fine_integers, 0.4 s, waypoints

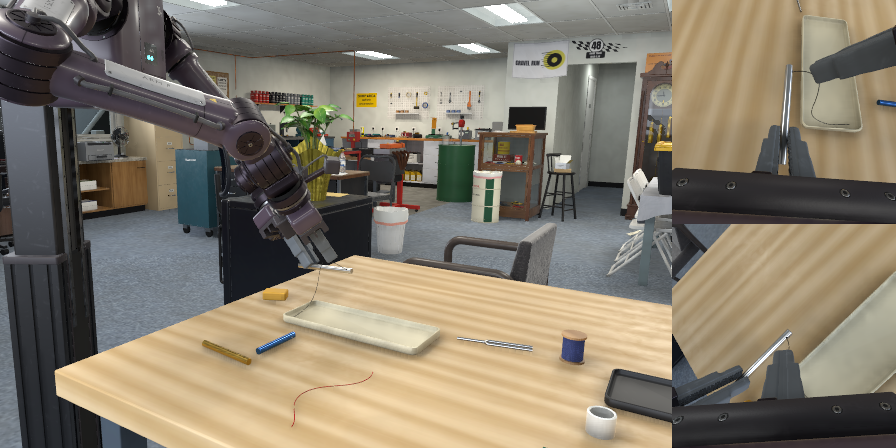R 494 -234 107, 48 37 -80, 30 -92 -25, 0. L 458 -165 77, 53 -40 -75, -57 -82 3, 9. Camera 486 -1172 334, 2 98 -18, 100 -2 1
49435,-23371,10676,-26855,-3177,-7786,0,45811,-16485,7665,26062,-8056,9732,876

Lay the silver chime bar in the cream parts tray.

49785,-22966,10227,-26852,-3177,-7780,300,45813,-16482,7669,26060,-8055,9737,8
